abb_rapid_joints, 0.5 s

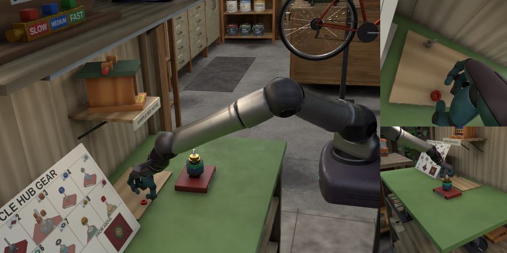R joints -51 62 -45 71 16 32 45, 682 227 30, 1 0 -100, 92 -38 1, 19, tips 17 23 107, 17 70 108, 6 44 74, -10 40 66, -21 39 60. Torso joints 673. Base. Camera 157 1264 770, 30 -87 -40, -95 -29 -7
MoveAbsJ [-51.0,62.0,-45.2,71.3,15.9,32.4,45.0], vmax, fine, tool0;
g_MoveTo 18.5;
Set_thumb [16.9,23.4,106.6];
Set_index [17.2,70.1,107.7];
Set_middle [6.4,43.6,74.4];
Set_ring [-9.8,39.9,66.2];
Set_little [-21.3,39.1,59.7];
Set_torso [672.5];
Set_base [0.0,0.0,0.0];

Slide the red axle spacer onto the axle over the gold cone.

MoveAbsJ [-50.7,64.4,-44.5,71.2,16.4,30.5,45.9], vmax, fine, tool0;
g_MoveTo 18.8;
Set_thumb [16.9,23.1,106.7];
Set_index [17.2,70.3,107.7];
Set_middle [6.4,43.7,74.5];
Set_ring [-9.9,39.9,65.5];
Set_little [-21.0,38.4,59.3];
Set_base [-0.1,0.0,0.0];
